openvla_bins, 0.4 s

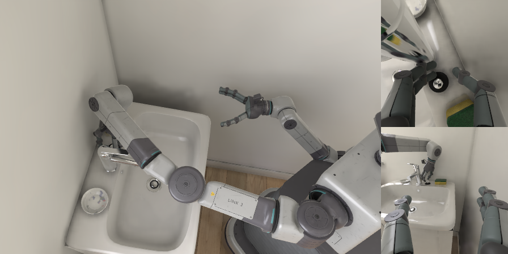R 128 -78 1134, -100 -2 -1, 1 -90 43, 126, tips 0 -75 146, 12 74 147, -12 74 147. L -319 80 1103, -34 76 56, -83 -52 19, 30, tips 0 24 146, 12 -23 147, -12 -23 147. Camera 1913, 9 -47 -88

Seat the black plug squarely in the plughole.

128 128 128 128 128 128 255 128 128 128 128 128 128 128 128 128 145 117 128 131 138 140 60 128 128 128 128 128 128 128 128 128
